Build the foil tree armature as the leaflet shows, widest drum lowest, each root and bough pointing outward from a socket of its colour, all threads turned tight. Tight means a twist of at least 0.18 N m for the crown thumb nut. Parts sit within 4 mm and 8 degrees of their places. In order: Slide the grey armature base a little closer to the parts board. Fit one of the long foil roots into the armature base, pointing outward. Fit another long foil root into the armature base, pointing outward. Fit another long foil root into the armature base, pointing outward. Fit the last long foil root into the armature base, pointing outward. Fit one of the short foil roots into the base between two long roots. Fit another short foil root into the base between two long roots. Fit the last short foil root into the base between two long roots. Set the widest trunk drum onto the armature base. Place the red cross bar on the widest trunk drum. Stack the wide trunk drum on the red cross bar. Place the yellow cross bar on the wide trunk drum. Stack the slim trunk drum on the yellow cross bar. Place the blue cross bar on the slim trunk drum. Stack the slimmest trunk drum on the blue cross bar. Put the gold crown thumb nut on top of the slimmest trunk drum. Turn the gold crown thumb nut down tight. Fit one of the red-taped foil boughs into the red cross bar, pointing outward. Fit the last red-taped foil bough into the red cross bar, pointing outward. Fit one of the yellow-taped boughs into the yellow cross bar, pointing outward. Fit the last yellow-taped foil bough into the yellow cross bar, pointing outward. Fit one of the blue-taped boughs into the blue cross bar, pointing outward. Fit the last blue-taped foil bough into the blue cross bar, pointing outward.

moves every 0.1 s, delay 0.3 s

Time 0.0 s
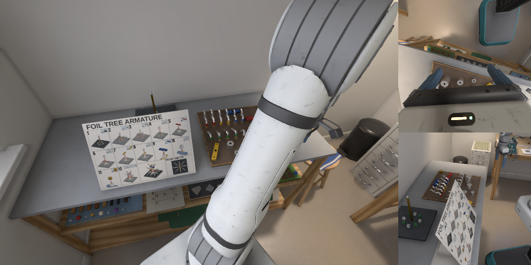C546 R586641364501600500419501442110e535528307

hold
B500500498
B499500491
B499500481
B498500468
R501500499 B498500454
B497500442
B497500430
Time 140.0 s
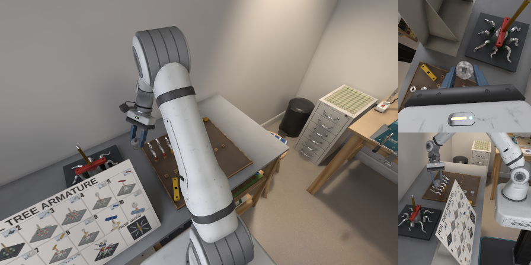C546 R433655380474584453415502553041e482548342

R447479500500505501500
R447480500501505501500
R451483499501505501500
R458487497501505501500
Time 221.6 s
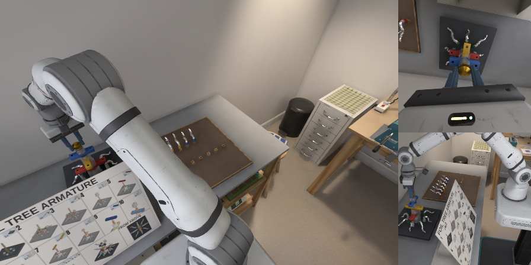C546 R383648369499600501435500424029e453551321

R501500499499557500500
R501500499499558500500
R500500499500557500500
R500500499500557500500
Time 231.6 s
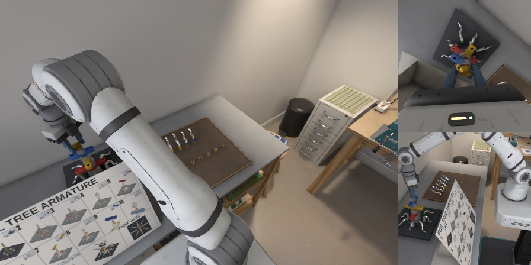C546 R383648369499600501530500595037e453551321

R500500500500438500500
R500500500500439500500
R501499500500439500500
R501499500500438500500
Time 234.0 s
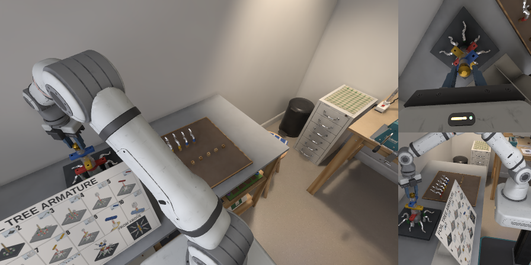C546 R383648369499600500600501498037e453551321

R500499500500485500500
hold
hold
hold
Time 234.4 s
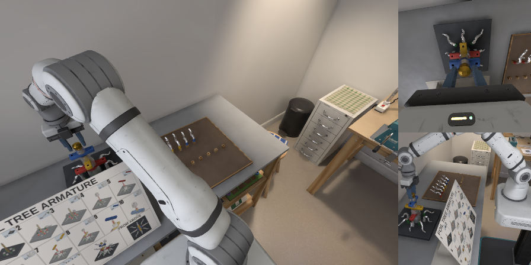C546 R383648369500600500581500559037e453551321

hold
hold
R500500500500522500500
R500500500500544500500
R500500500500556500500
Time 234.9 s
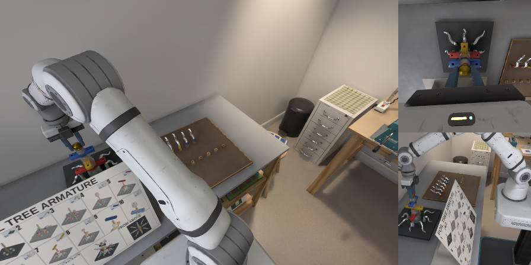C546 R383648369500600500578500563029e453551321

R500500500500557500500
R501500500500557500500
R501500500500557500500
R501500500500557500500
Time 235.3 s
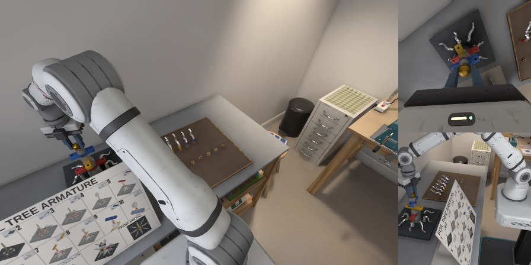C546 R383648369500600500599500510029e453551321

R501500500500558500500
R501500500500558499500
R501500500500557499500
R501500499500557500500
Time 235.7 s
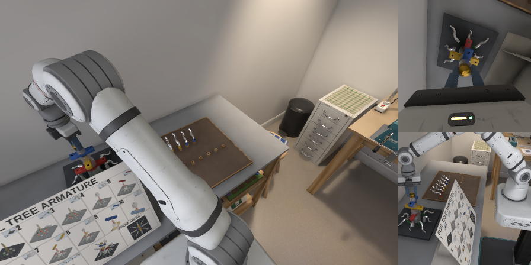C546 R383648369499600500577501436029e453551321

R501500499500557500500
R501500499500557500500
R501500499499557499500
R501500499499557499500
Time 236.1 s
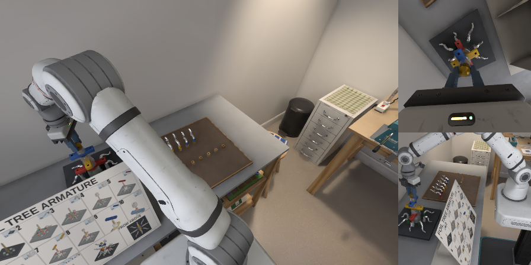C546 R383648369499600501509501400029e453551321

R501500499499558500500
R501500499500558500500
R501500499500557500500
R501500499500557500500
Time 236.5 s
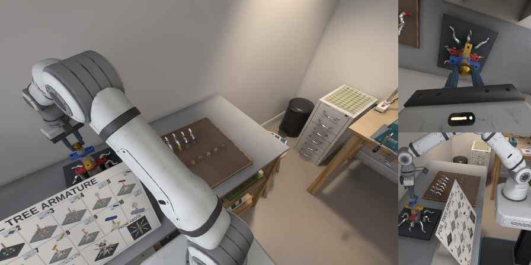C546 R383648369500600500443500418029e453551321

R501501499500557500500
R501501499499557500500
R501501499499557500500
R501501499500558500500
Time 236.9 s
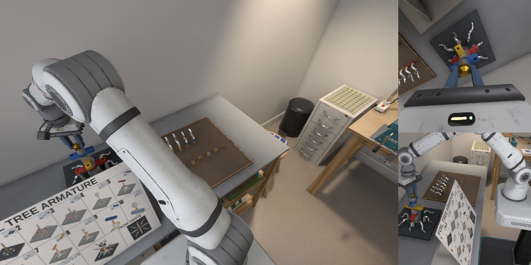C546 R383648369500600501401500483029e453551321

R500501499500558500500
R500501499500557500500
R500501499500557500500
R500501499499557500500
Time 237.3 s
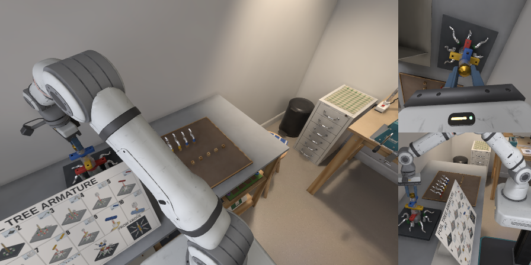C546 R383649369499600501425499566029e453551321

R500501499499555500500
R500501499500544500500
R500500499500530500500
R500500499500515500500
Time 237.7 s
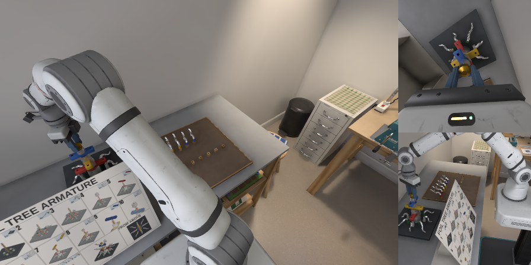C546 R383649369499600501494499600029e453551321

hold
hold
R500500500500500500500
hold
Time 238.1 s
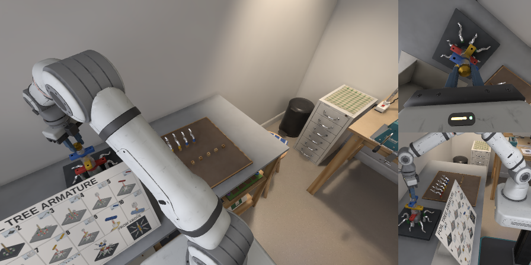C546 R383649369499600501529499596029e453551321

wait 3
R500500500500500500510
R500500500500500500508
hold
hold
R500499500500492500500
R500499500500474500500
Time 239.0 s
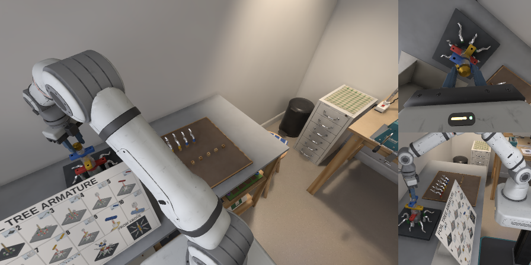C546 R383649369499600501530499596037e453551321

R500500500500457500500
R500500500500449500500
R500500500500448500500
R501499500500448500500
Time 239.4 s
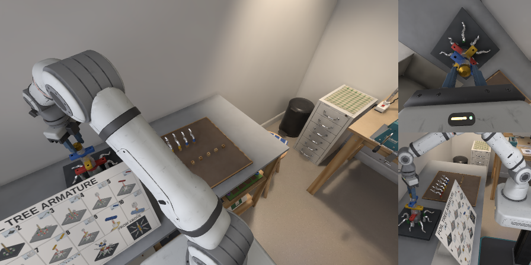C546 R383649369499600501508499600037e453551321

R501500499500448500500
R500500499500448500500
R500500500500452500500
R500499500500463500500
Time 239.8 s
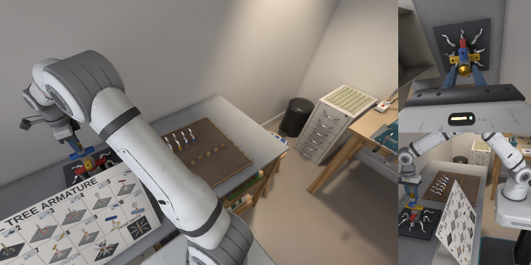C546 R383649369499600501440499580037e453551321

R500499500500476500463
hold
R500500500
hold
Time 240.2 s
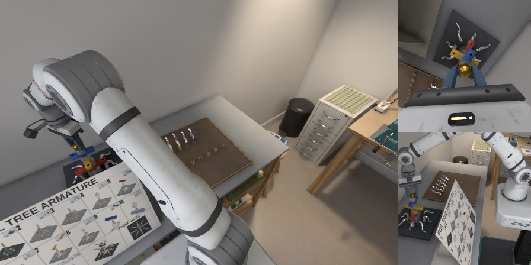C546 R383649369499600500405499533037e453551321

hold
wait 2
R501500500500515500500
R501500500500531500500
R501500500500540500500
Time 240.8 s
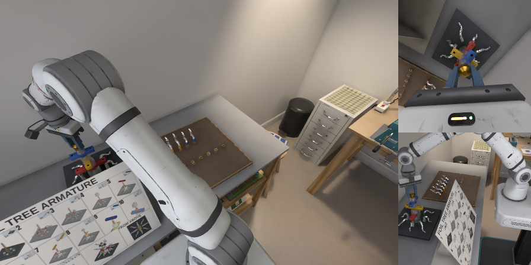C546 R383648369499600500404499527029e453551321

R501500500500540500500
R501500500500534500500
R501500499500526500500
R500500499500515500500
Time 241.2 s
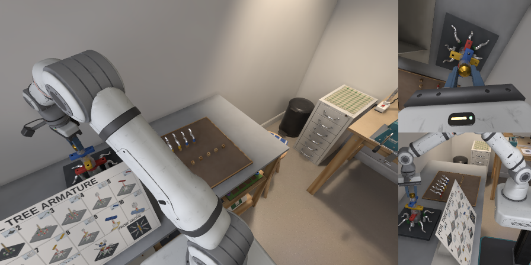C546 R383648369499600501418499557030e453551321

R500500499
hold
hold
R500500499500501500512
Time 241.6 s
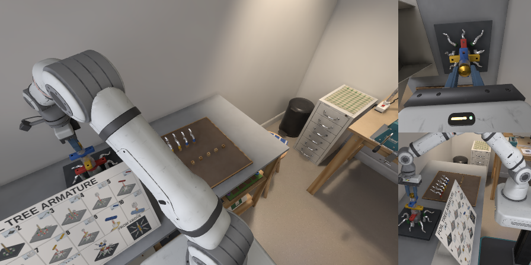C546 R383649369499600501442499581029e453551321

hold
hold
hold
hold
hold
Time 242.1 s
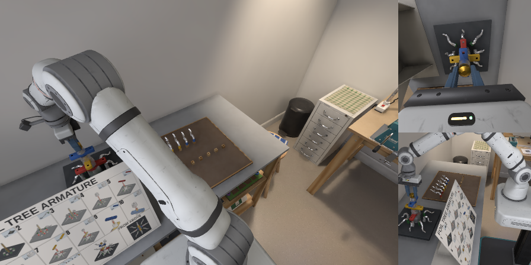C546 R383649369499600501444499583029e453551321

R500495500
R500487500
R501482501500498500500
R503483502499495501500
R509488506497490501500
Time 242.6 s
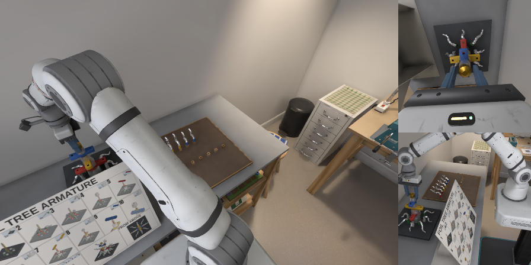C546 R383648369499600501444499583040e453551321

R518493513495484501500
R529500518493478501500
R538510519491474501500
R543518516491472501500
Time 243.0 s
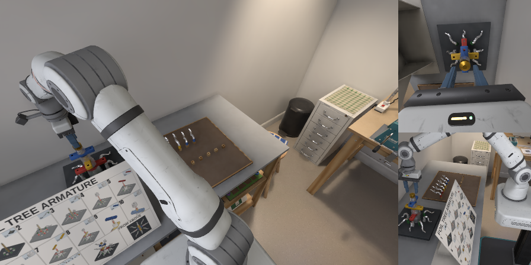C546 R384642370499600500440499580040e456549321

R546524513491471501500
R547527510491471500488
R548528509490471500500
R548529508490470501500
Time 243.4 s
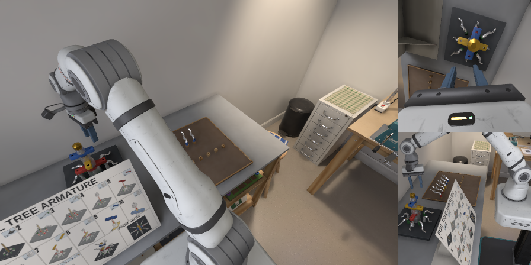C546 R398645377500599488416506554040e461549327

R548529508490470501500
R548529507491471501500
R547529508491471501500
R546529508491470501500
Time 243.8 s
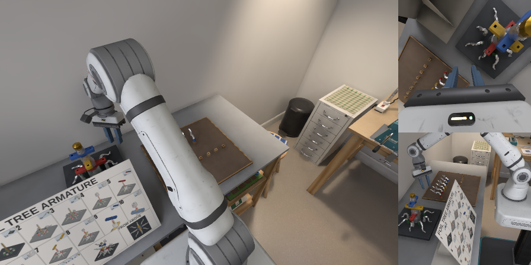C546 R417656381506597476402510515028e465551335

R544529507490470501500
R539529506491472502500
R532527505491473502500
R522523503493478501500
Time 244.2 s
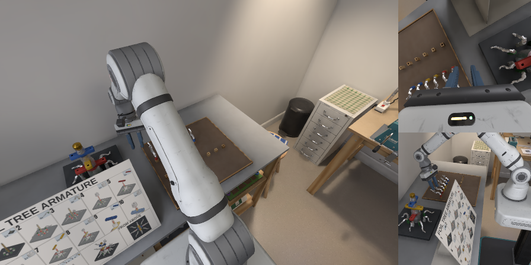C546 R436668385517593468404508473028e468556343

R510520502496486500500
R503514501499493500500
hold
hold
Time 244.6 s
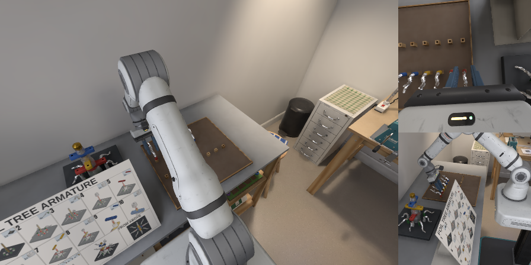C546 R449679387527589464420500440028e469563350

hold
hold
hold
R499506501
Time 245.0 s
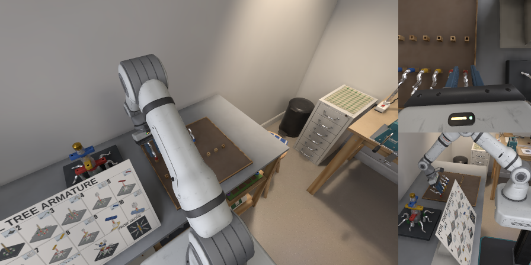C546 R450683387529589465424500435028e468565351

R497512502
R497518502
R498518502
R499517501
R500514500
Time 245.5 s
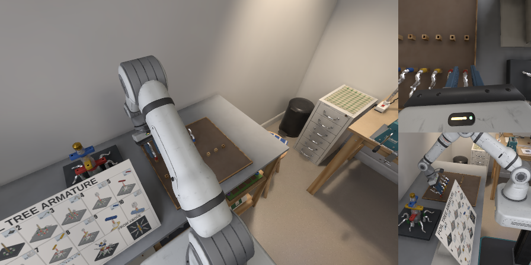C546 R449685388529589465424500435028e467567352

R500509500
hold
R500501500
R500500500500499500484
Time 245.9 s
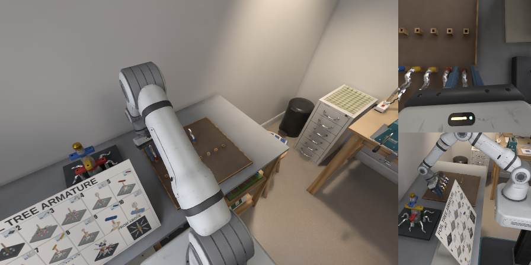C546 R449692388529589465424500435028e465572354

hold
hold
hold
hold
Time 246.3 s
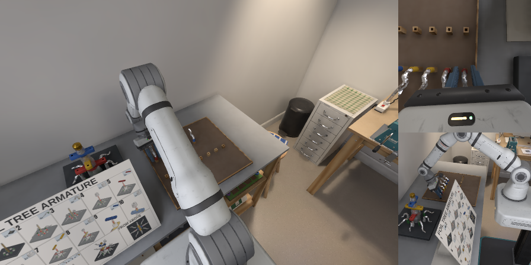C546 R449693388530589465424500435028e465573355

hold
R500497500
R500494500
R500490500
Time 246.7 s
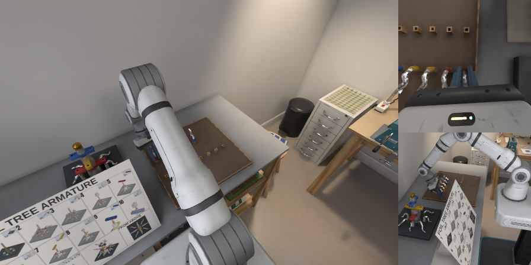C546 R449693388530589465425500434013e465573355

R500488500
R500484500500501500500
R499482500500503500500
R495484499500510500500
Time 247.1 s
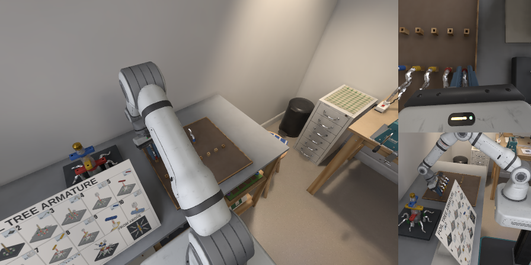C546 R449690388530589466425500434013e465571354

R488487498501518500500
R478488497502525501500
R468487496502530501500
R462486494502533500500
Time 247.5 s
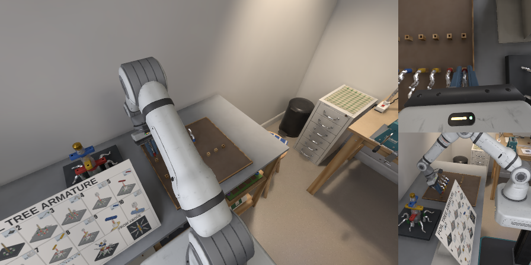C546 R448684388527589463419500441013e467568353

R459486494501533500500
R458486494501533500500
R457486495501533501500
R457486495502533500500
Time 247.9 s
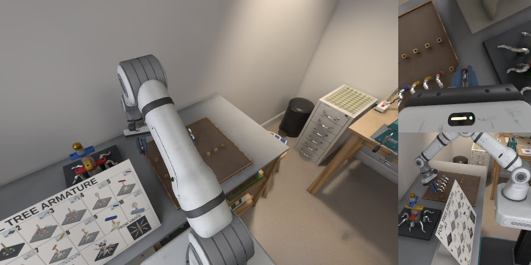C546 R435679386510590458402501480013e467566351

R457486495501533500500
R458487495501533500500
R459488496500532501500
R464491495500531500500
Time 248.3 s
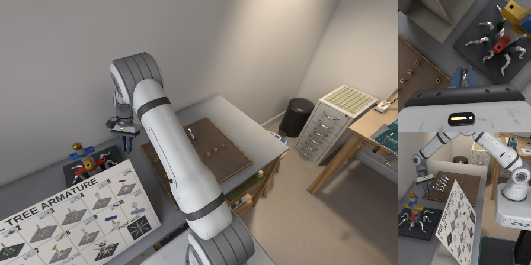C546 R417673384490591460403501525013e466563348

R470494495500529500500
R478500494500521500500
R486504494500512500500
R494505495500505500500
